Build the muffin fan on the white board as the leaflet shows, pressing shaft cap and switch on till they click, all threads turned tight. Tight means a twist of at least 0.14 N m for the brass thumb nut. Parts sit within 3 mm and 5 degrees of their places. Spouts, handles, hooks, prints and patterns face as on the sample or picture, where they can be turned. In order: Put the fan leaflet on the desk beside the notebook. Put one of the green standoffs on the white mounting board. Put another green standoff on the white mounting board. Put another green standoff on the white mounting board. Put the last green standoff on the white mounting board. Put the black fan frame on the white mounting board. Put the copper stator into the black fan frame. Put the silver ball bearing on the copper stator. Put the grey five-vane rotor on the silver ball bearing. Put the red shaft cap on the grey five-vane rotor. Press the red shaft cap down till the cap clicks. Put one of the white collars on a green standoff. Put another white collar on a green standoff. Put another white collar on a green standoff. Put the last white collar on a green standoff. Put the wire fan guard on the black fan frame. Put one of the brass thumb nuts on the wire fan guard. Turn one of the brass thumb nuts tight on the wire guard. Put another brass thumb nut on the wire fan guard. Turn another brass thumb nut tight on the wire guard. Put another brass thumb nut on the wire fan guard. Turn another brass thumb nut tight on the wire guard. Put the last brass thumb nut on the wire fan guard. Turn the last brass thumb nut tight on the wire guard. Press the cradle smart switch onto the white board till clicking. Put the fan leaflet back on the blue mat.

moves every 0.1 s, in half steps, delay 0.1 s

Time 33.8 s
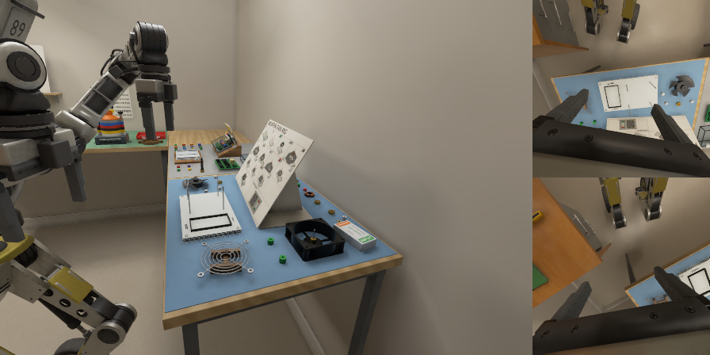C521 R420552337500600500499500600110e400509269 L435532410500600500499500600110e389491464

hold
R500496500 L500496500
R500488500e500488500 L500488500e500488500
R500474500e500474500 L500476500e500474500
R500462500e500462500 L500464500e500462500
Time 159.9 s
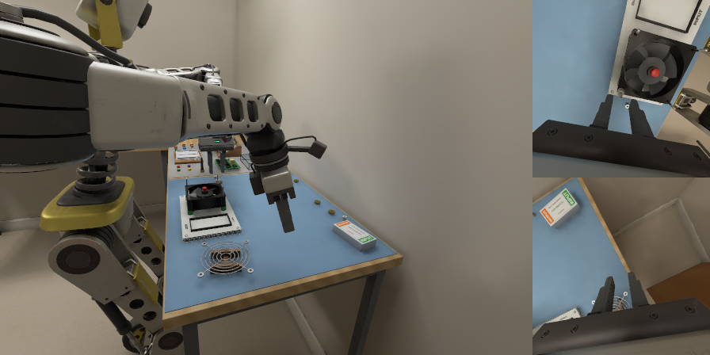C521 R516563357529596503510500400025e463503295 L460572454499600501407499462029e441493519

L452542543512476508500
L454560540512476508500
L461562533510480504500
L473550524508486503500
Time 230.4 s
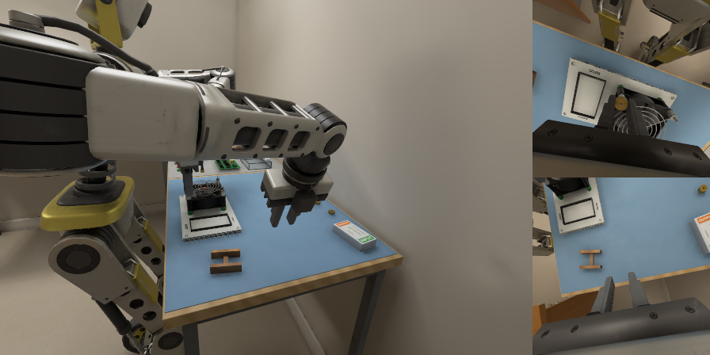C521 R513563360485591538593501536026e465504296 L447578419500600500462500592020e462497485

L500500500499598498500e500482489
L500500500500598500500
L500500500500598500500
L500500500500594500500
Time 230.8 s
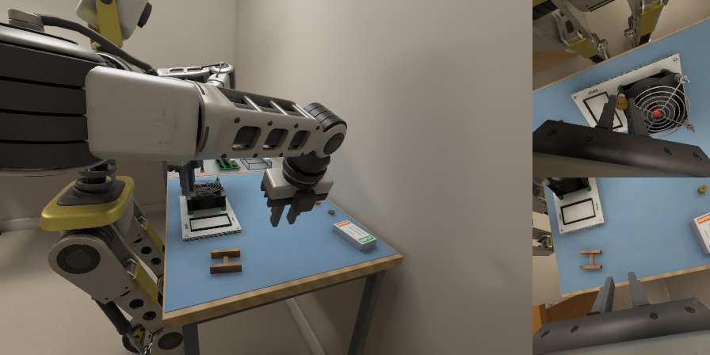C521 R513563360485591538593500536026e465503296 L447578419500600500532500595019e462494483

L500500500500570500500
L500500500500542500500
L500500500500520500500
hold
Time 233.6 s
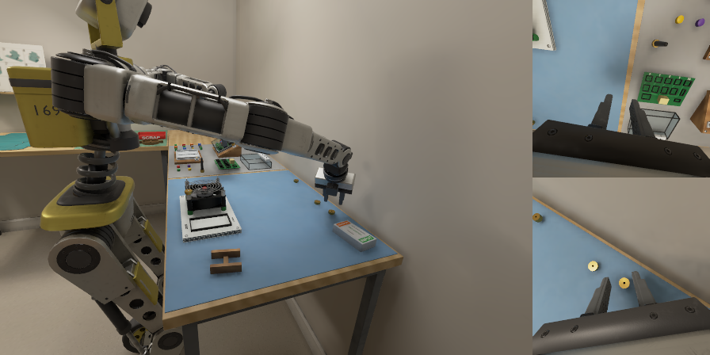C521 R562587437521586546591500459038e501517364 L457562518513599504470500595031e381498539

L494506524500492500500
L499504509
hold
hold
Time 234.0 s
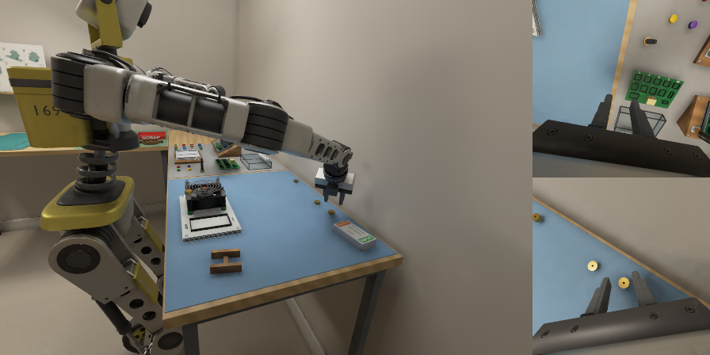C521 R563587437521586546591500459038e501517364 L456563523513599505465500593031e380499539

hold
R499512498
R499524498
R497536499
R498540501
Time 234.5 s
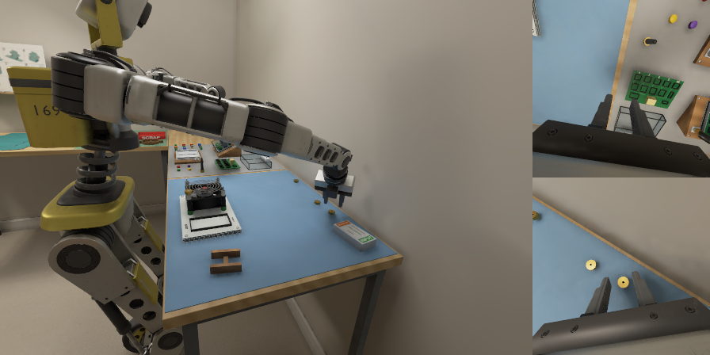C521 R562590436521586546591500459038e501519364 L456564523513599505465500594031e380499539

R498536501
R500524500
hold
hold
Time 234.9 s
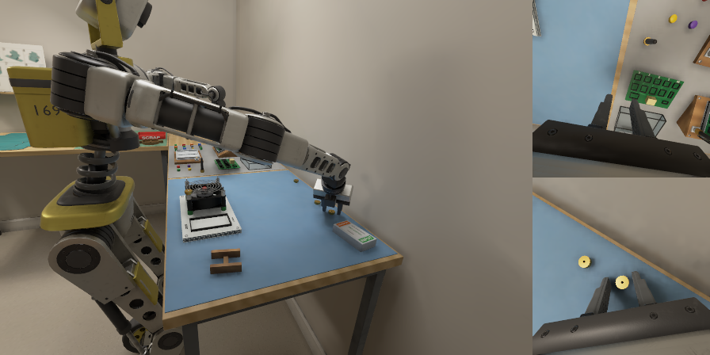C521 R562597436521586546591500459038e500523367 L456564523513599505465500594031e380499539

R500500500
R500500500500500500462
hold
R500500500
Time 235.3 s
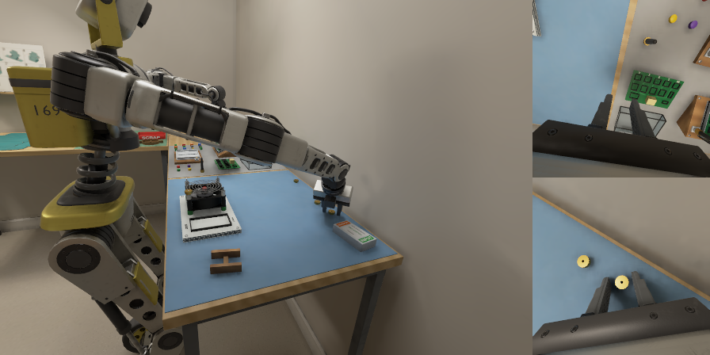C521 R562597436521586546591500459023e500523367 L456564523513599505465500594031e380499539

hold
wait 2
R492486501498498501500
R479472502498494501500
R451460502496486501500
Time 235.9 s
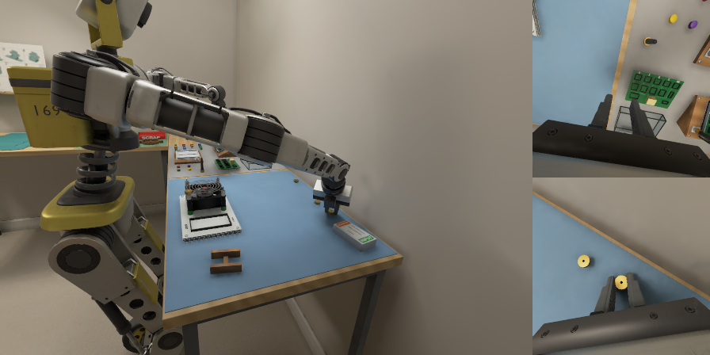C521 R562596436520586546592500460019e500523366 L456564523513599505465500594031e380499539

R421460501494478500500e512446450
R403460504492472501500
R395464505492468501500
R392470504493466503500
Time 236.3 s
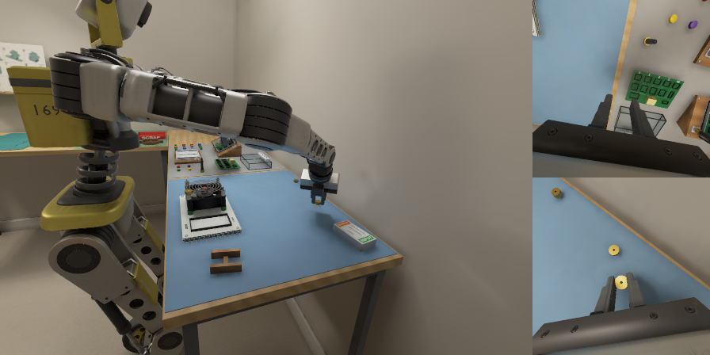C521 R547588437514588545596498473019e502513357 L456564523513599505465500594031e380499539

R390472505494466502500
R390472505494468502500
R390474505494468502500
R391476507496466501500
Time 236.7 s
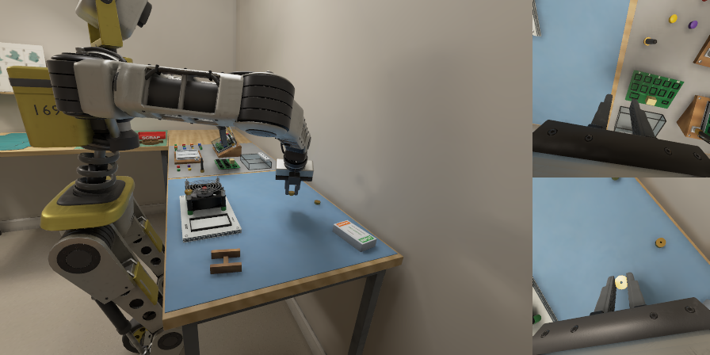C521 R524581439503590543600498497019e502506351 L456564523513599505465500594031e380499539

R391476507497466503500e501478502 Le502500499
R391476507499466503500e500480506
R390478505500466504500e501484513
R390480505501466504500
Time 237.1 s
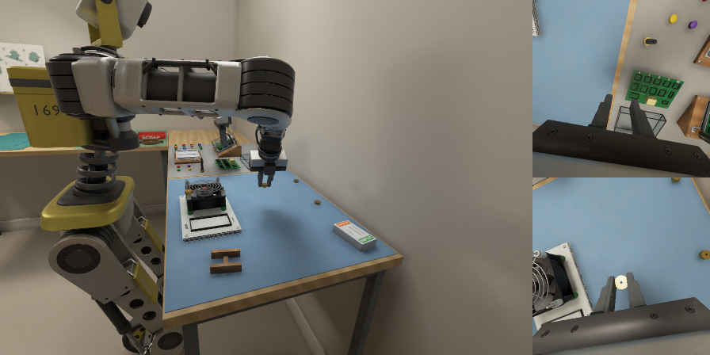C521 R501576441491591540598500522019e502501351 L456564523513599505465500594031e380499539

R391480507501466504500
R388482506501466504500
R391480507503466503500
R390482505506468504500e498494539
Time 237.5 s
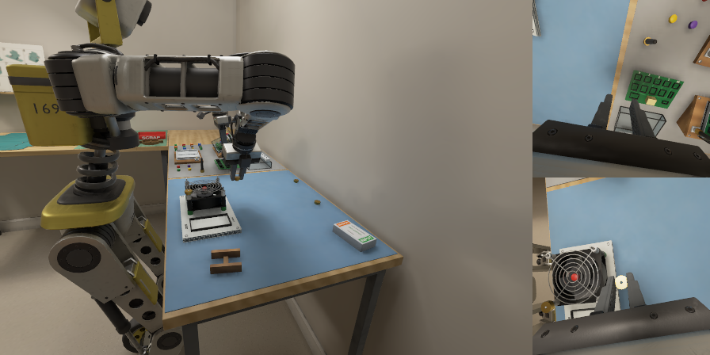C521 R477572442480591537589501546019e503499355 L456564523513599505465500594031e380498539

R390482505506468504500
R390484505507468506500
R393486506507468506500
R407492505506472504500
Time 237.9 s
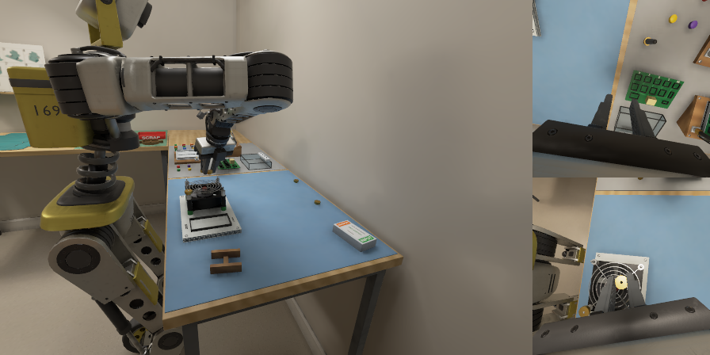C521 R450568444467588534574501568019e502499366 L456564523513599505465500594031e380499539

R428498503506478504500
R456506503503488503500
R479512502503494501500
R494514500
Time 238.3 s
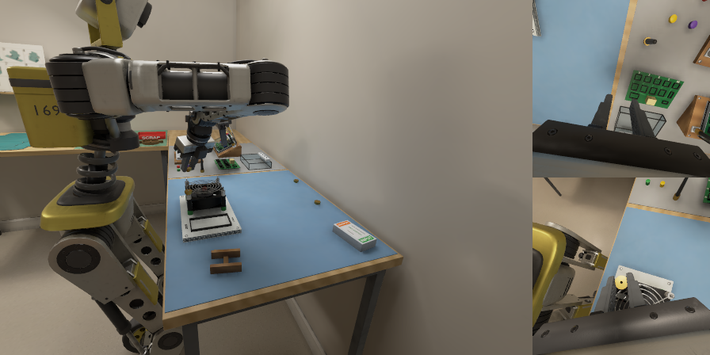C521 R438568445461586532564500577019e502501372 L456564523513599505465500594031e380499539

R500512500e501498502
R502508499e499498503
R502504499
hold
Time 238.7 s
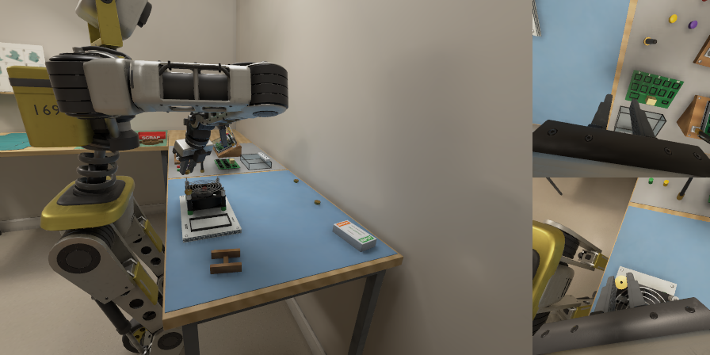C521 R437570445461586532563500578019e502501373 L456564523513599505465500594031e380499539

R500500500
hold
hold
R498506501
R496512500
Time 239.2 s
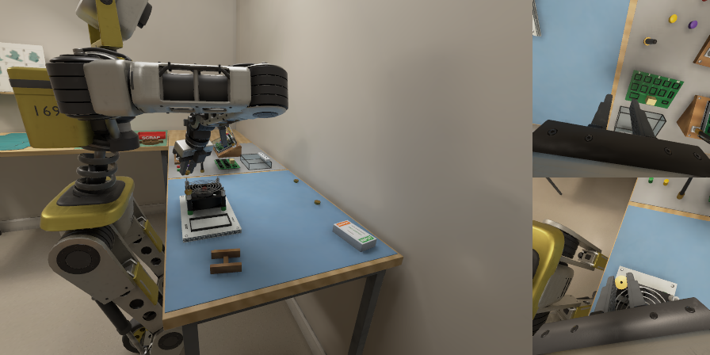C521 R437570445461586532563500577019e502502373 L456564523513599505465500594031e380499539

R496518500
R498520501
R500518500
R500518500
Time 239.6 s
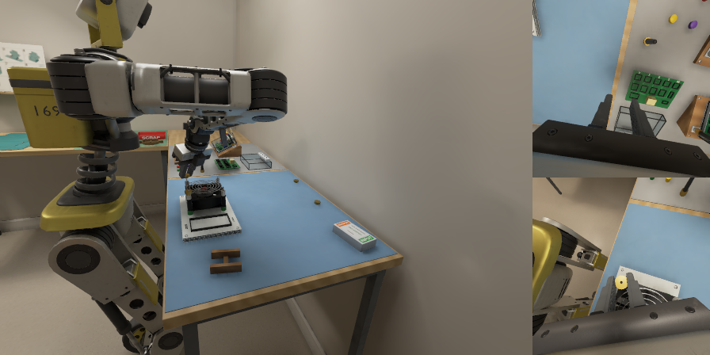C521 R436573445461586532563500578019e502504374 L456564523513599505465500594031e380499539

R498512501
R500504500
hold
hold
R501500502500500500510
